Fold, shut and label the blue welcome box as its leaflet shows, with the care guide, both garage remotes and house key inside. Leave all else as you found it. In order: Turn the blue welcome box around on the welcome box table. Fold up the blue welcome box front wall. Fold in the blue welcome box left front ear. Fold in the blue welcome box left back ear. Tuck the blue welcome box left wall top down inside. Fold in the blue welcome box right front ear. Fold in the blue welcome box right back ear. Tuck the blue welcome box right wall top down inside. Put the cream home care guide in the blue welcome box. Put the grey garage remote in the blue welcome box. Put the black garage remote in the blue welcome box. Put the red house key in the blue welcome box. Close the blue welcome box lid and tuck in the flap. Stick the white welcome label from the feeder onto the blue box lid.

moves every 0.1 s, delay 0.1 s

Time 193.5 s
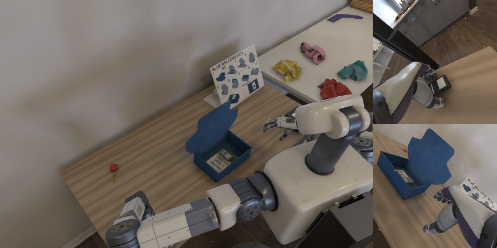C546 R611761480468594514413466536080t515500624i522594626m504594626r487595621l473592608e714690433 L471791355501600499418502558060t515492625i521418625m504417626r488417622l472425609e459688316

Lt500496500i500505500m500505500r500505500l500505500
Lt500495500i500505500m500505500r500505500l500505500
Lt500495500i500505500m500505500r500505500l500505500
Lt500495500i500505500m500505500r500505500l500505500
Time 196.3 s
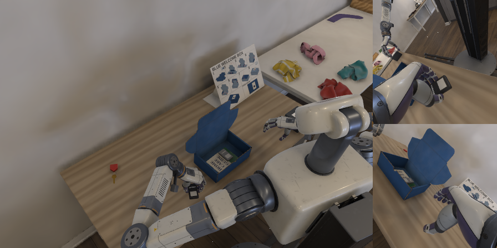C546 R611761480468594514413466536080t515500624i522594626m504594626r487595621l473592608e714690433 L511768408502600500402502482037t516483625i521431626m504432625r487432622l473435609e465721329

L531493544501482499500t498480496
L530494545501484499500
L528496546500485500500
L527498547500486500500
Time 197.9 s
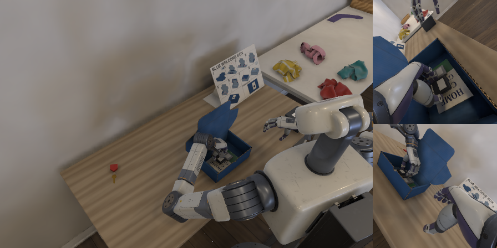C546 R611761480468594514413466536080t515500624i522594626m504594626r487595621l473592608e714690433 L542785461503600501424503435037t515483625i521432626m504431625r487431622l473435609e491747371

L499509500
hold
L500502499
hold
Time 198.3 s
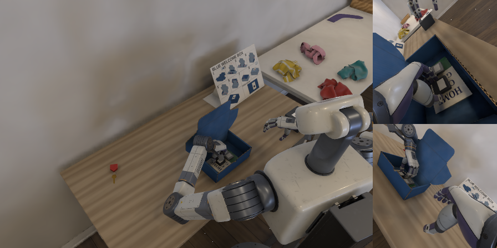C546 R611761480468594514413466536080t515500624i522594626m504594626r487595621l473592608e714690433 L541787461503600502424503435037t515483625i521432626m504431625r487432622l473435609e492748371

hold
L500500499t500490499i500505499m500502500r500501500
L500496499t500499500i500501500m500499500r500501500e502502500
L502484498t500502500i500498500m500498500r500498500l500498500
L504470496t500504500i500496500m500496500r500496500l500495500
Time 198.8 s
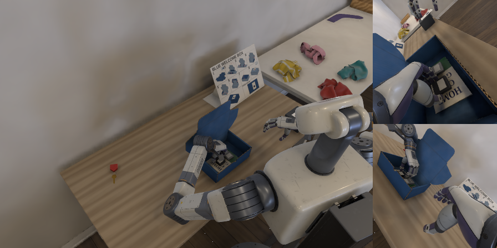C546 R611761480468594513413466536080t515500624i522594626m504594626r487595621l473592608e714690433 L542784461503600501424503435040t515485625i521431626m504430625r487431622l473435609e492748371

L504457494500499501500t500508500i500486500m500488500r500487500l500486501
L501451489500498501500t500519499i500476499m500480500r500479500l498476500
L488462478500491500500t500512499i500481499m500481499r501484500l499477498
L472478467500484499500r500488499l501486497
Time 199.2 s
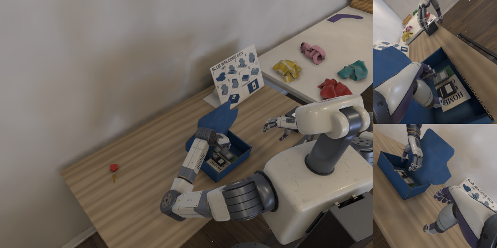C546 R611761481468594513413465536080t515500624i522594626m504594626r487595621l473592608e714690433 L541767456502600502428503430075t515500624i521409625m504412626r487412622l471411609e487744370

L462493461499480500500t500499500i500498500m500496500l501494498
L459498459499479500500r500497500l501498499
L459500460500479500500
L459501460500479500500
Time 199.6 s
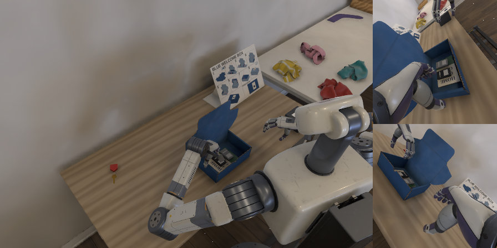C546 R611761480468594514413465536080t515500624i522594626m504594626r487595621l473592608e714690433 L524765439502600503452503412077t514499624i521407625m504407625r487407622l473407608e477741346

L459501461499479500500e487480440
L458501462499478500500
L455501464499476500500
L453501469500475500500
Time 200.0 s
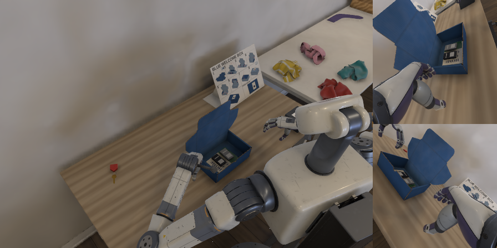C546 R611761480468594514413465536080t515500624i522594626m504594626r487595621l473592608e714690433 L506765423501600503483503401077t514499624i521407625m504408625r488407622l473408608e473730322

L449502478500473501500
L445503487499471501500e507495476
L444505498499470500500
L444506508499470500500
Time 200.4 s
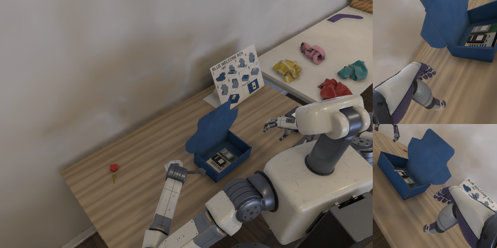C546 R611761480468594514413465536080t515500624i522594626m504594626r487595621l473592608e714690433 L484766417500600503524503403077t514499624i521407625m504408625r488407622l473408608e474726311

L445505516499470500500
L446505521499471500500
L447506524500471501500
L448506525500471501500
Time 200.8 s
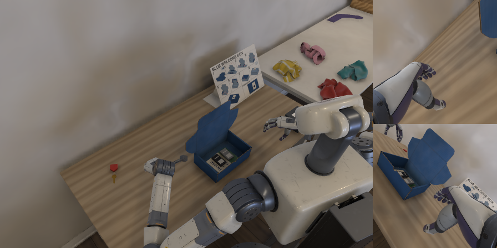C546 R611761480468594514413466536080t515500624i522594626m504594626r487595621l473592608e714690432 L461768425499600503562502421077t514499624i521407625m504408625r488407622l473408608e476735322

L449506526499472500500
L449506526499472500500
L449506527500471501500
L449505527500471501500
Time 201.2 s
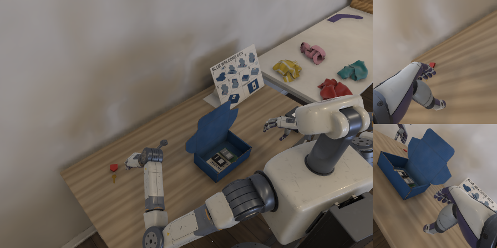C546 R611761480468594514413466536080t515500624i522594626m504594626r487595621l473592608e714690433 L439770434499600502588502453077t514499624i521407625m504408625r488407622l473408608e477741342

L448505527499471501500
L450505526499472500500
L453505526500474500500
L456505524500476501500
